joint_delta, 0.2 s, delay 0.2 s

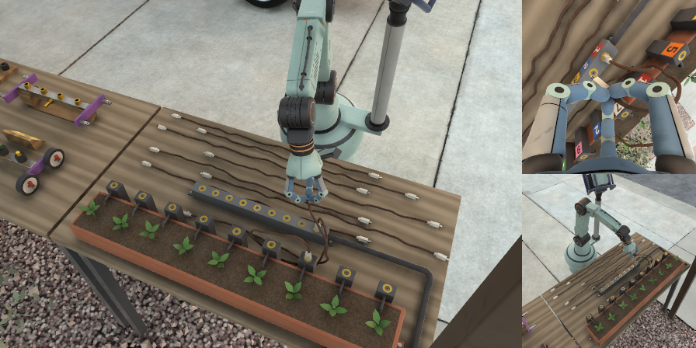R joints -14 -2 102 10 52 -6, 453 151 1001, 23 25 -94, 94 19 29, 2, tips 0 -8 129, 9 3 133, -9 3 133. Torso joints 123. Base. Camera 1095 350 1908, -57 -30 -77, -43 90 -3

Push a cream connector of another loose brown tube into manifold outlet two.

R551526558609401288498t500501500i492498494m509497494
